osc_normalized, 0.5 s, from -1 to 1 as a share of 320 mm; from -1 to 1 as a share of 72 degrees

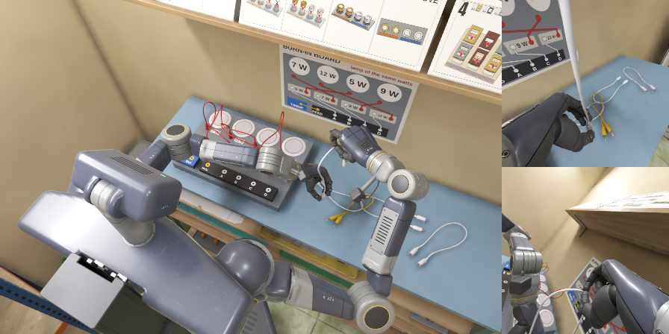R 492 -258 357, 32 56 -76, 38 66 64, 0, tips 17 39 107, 19 52 108, 7 45 62, -10 43 56, -22 42 51. L 468 -245 119, -20 -43 -88, -93 38 3, 15, tips 15 -32 124, 24 -62 126, 6 -62 126, -10 -40 66, -21 -39 60. Base. Camera -112 -419 1202, 44 33 -83, 47 -88 -9

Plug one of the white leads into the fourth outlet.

[0.000, 0.000, 0.000, 0.000, 0.000, 0.000, 1.00, 0.000, 0.000, 0.000, 0.000, 0.000, 0.000, 0.000, 0.000, 0.000, 0.000, 0.000, 0.000, 0.000, 0.000, 0.000, 0.000, 0.000, 0.000, 0.000, 0.000, 0.000, 1.00, 0.000, -0.004, -0.001, 0.001, 0.013, 0.002, 0.000, 0.014, -0.003, 0.000, 0.000, 0.000, 0.000, 0.000, 0.000, 0.000, 0.000, 0.000]
